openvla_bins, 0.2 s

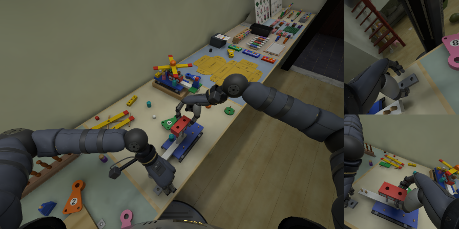R 50 24 555, -26 81 52, -78 -50 38, 32, tips 15 24 124, 24 70 125, 7 70 125, -10 43 56, -22 41 51. L -40 262 530, 0 62 78, -76 -51 41, 45, tips 15 -17 124, 24 -77 125, 6 -77 125, -10 -40 66, -21 -39 59. Base. Head 0 52. Camera 621, 0 -62 -78

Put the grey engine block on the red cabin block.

128 130 131 128 128 128 44 128 128 128 128 128 128 128 128 128 128 128 128 128 128 128 127 131 130 128 128 128 121 128 128 128 128 128 128 128 128 128 128 128 128 128 128 128 128 128 128 128 128
